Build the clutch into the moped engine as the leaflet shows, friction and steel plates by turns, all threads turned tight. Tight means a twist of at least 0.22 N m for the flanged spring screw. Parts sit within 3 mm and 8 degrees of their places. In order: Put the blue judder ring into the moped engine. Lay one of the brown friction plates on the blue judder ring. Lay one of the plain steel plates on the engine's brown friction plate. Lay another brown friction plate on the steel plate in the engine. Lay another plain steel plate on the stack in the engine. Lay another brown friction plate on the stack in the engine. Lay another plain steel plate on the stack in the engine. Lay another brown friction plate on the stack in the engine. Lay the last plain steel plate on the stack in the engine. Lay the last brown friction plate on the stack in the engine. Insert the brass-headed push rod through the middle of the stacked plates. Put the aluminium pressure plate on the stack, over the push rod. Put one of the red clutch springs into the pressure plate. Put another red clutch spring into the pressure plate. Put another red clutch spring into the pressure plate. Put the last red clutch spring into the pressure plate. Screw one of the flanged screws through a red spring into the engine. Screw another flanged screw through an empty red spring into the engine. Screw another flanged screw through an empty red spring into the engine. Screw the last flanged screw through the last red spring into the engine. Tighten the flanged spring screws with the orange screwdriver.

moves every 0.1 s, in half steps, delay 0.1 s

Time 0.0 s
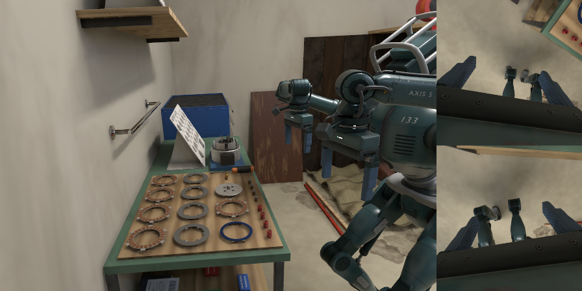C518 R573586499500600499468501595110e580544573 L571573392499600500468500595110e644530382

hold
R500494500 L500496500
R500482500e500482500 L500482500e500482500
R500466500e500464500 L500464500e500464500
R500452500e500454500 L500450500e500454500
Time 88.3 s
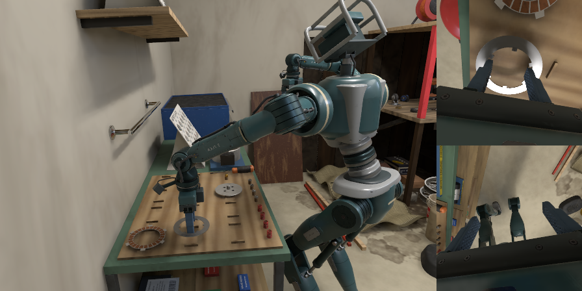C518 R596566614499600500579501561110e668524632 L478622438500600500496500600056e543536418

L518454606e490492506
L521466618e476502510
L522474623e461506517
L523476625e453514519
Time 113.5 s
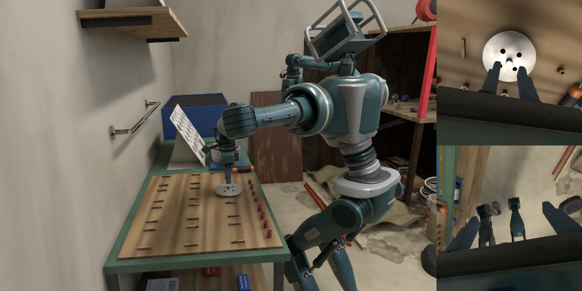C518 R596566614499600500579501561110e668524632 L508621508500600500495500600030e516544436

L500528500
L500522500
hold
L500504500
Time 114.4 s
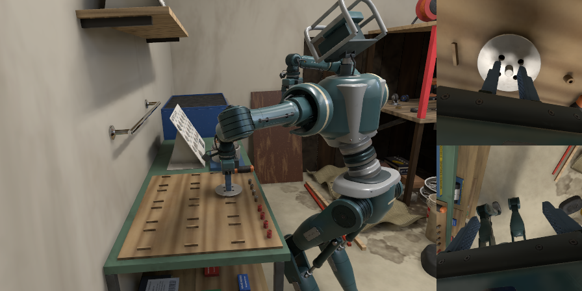C518 R596566614499600500579501561110e668524632 L508628508500600500495500600027e514546438

hold
hold
hold
L500496500
L500484500
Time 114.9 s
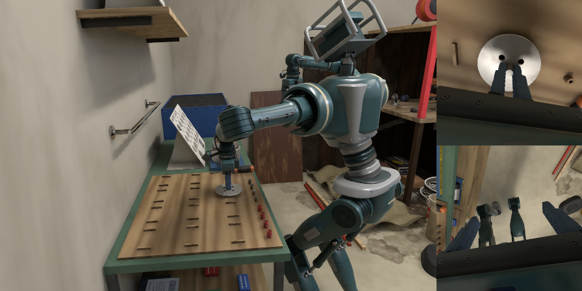C518 R596566614499600500579501561110e668524632 L509628508500600500495500600013e514546438

L499466503
L499444510
L499428522
L500422549
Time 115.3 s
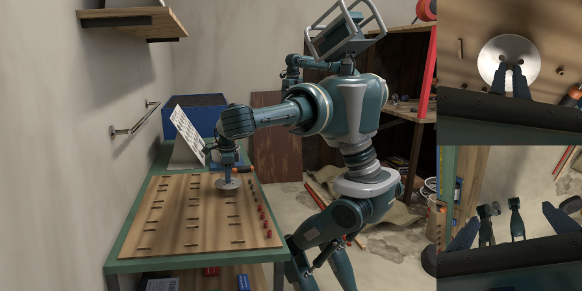C518 R596566614499600500579501561110e668524632 L508617510500600500495500600013e515545437

L499424578
L498432600
L500442610e436542613
L501448617e442528627
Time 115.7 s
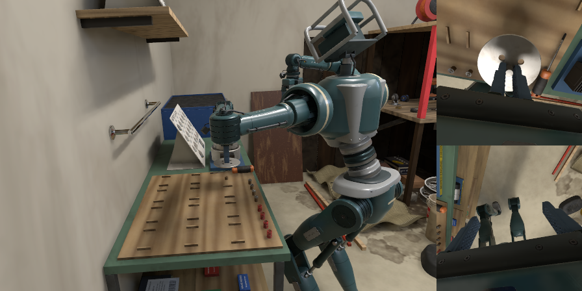C518 R596566614499600500579501561110e668524632 L508604526501600500495500600013e507551448

L500450618e455520629
L501458619e468514635
L500470622
L500480625
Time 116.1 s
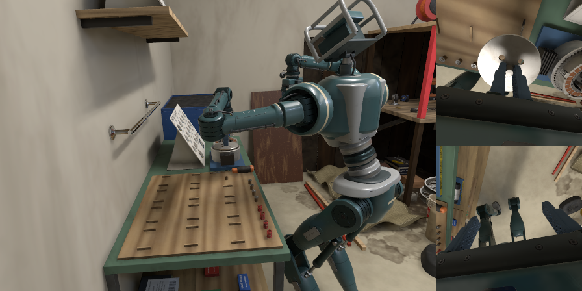C518 R596566614499600500579500561110e668524632 L508594555501600500495500600013e496557483

L500488625501500502500
L501496627e511478618
L500502625e521474614
L498500614e528486603
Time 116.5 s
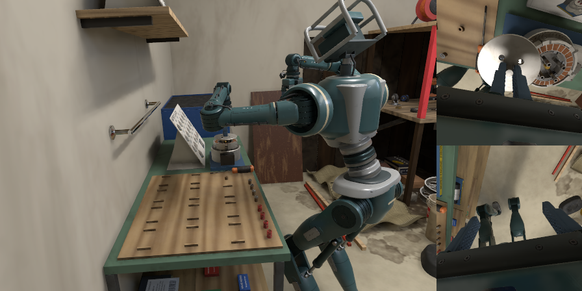C518 R596566614499600500579500561110e668524632 L508592578500600499495501600013e497555503

L499504597e531492589
L497510572
L499514548
L498512523
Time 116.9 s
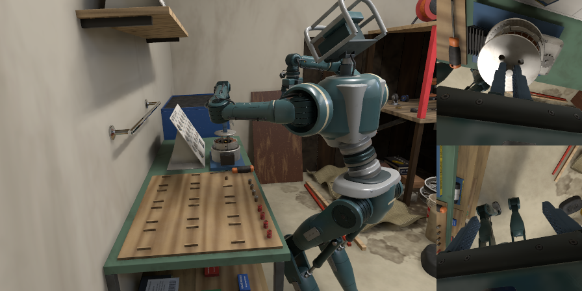C518 R596566614499600500579501561110e668524632 L509594598500600500495500600013e504553524

L497506507
hold
hold
hold
L500504500
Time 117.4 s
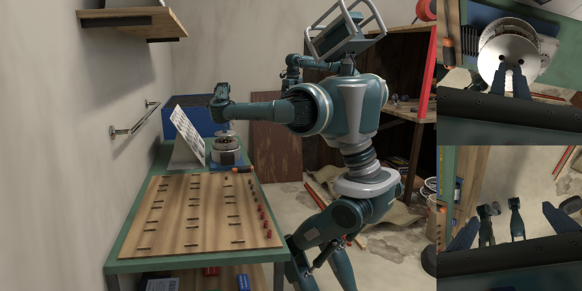C518 R596566614499600500579501561110e668524632 L508594599500600500495500600013e505553525

L502508499
L502510499
L500510500
L500512500
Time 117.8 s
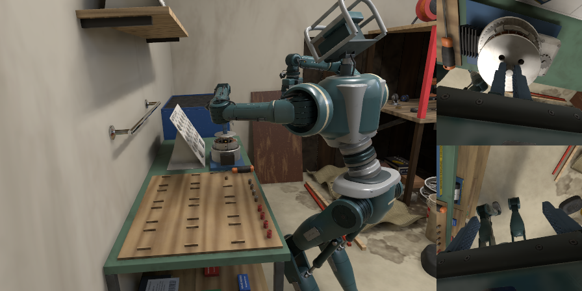C518 R596566614499600500579501561110e668524632 L508596599500600500495500600013e505554525

L500512500
L500510500
L500514500
L500500500
hold
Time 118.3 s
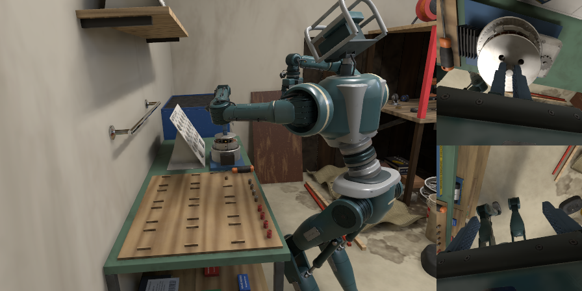C518 R596566614499600500579501561110e668524632 L508597599500600500495500600013e505555525

hold
hold
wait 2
L499500498
L497500499
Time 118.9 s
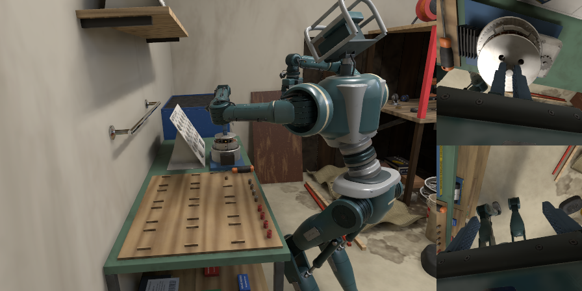C518 R596566614499600500579501561110e668524632 L508597599500600500495500600013e505555525

L497500499
L499500498
L502502499
hold
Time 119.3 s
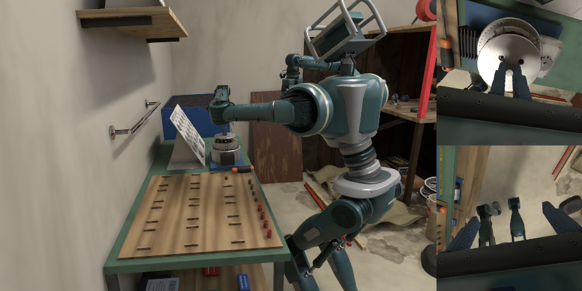C518 R596566614499600500579501561110e668524632 L508598598500600500495500600013e505555525

L501502502
hold
L499502503
L498502501
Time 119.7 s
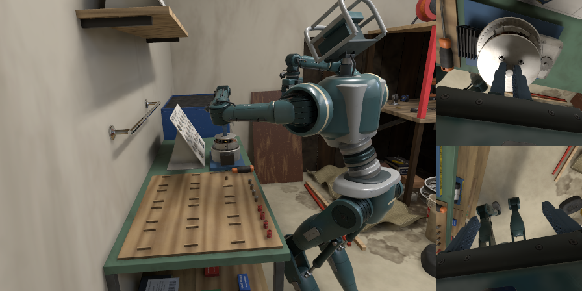C518 R596566614499600500579501561110e668524632 L508598599500600500495500600013e505555525

hold
L499502498
L502502499
hold
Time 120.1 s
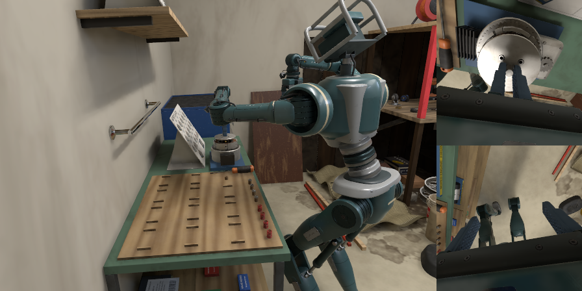C518 R596566614499600500579501561110e668524632 L508599599500600500495500600013e505556525

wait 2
L500502500
L500506500
L500510500
L500510500
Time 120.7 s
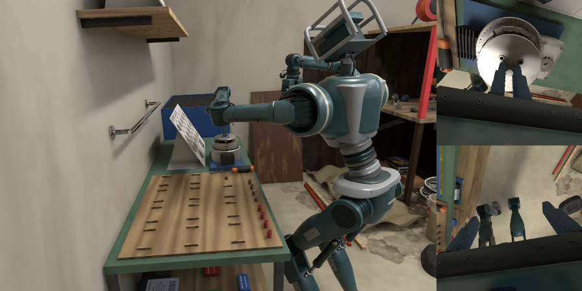C518 R596566614499600500579501561110e668524632 L508600599500600500495500600013e505556525

L500510500
L499510498
L499512498
L500510500
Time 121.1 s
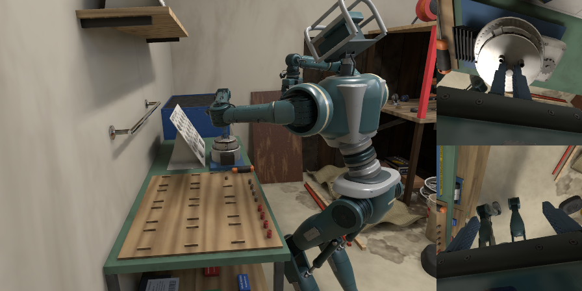C518 R596566614499600500579501561110e668524632 L508602599500600500495500600013e505558524

L500508500
hold
hold
hold
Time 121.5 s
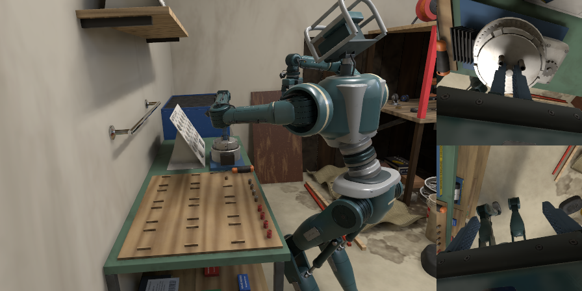C518 R596566614499600500579501561110e668524632 L508604599500600500495500600013e505558524

L500500500500500500510
L500500500500500500508
hold
hold
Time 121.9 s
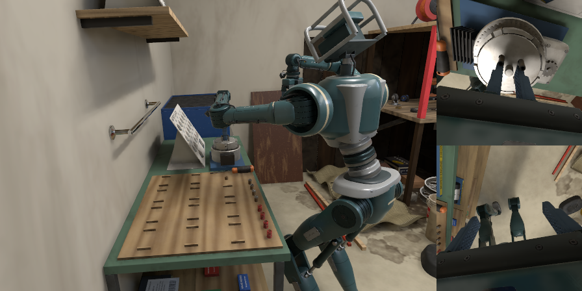C518 R596566614499600500579501561110e668524632 L508604599500600500495500600021e505558524

L500488500
L501464502
L501440494
L501422486
Re500500500 L500420458500506500500e483458468
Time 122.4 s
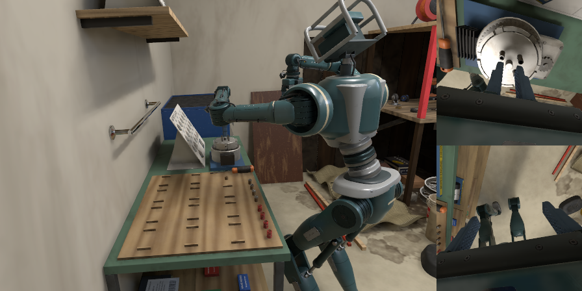C518 R596566614499600500579501561110e668524632 L508595598500600500495500600021e504553524

Re500500500 L501432422500514500500e470454432
R493510497500500500460 L499452392498522501500e464458400
R480528494500502500460 L500468378497528499500e469468390
R463552493500504500460 L500476375499530498500e477486383
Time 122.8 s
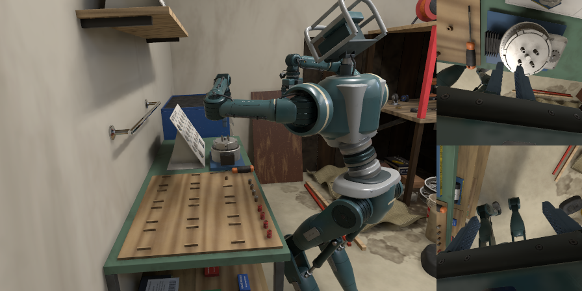C518 R595567614499600500579501561102e667525633 L508582580499600501507500600021e498545505

R449570489500504500460 L500480375499530498500e487494384
R438584487500506500460 L502480374499530498500
R432594485500506500460 L502480374496530498500
R429600485500506500461 L500478375497532499500
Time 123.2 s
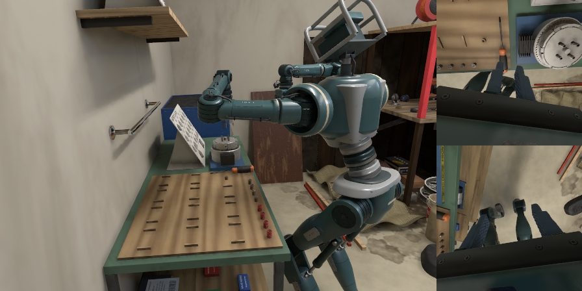C518 R583583612500600500582500558066e654531634 L509577554499600501529499596021e496544480

R428600483500508500500 L500480375499532498500
R431594484e427538489 L502482381499528498500
R439582486501506502500 L502484397497524499500
R452566490 L502486419497520499500
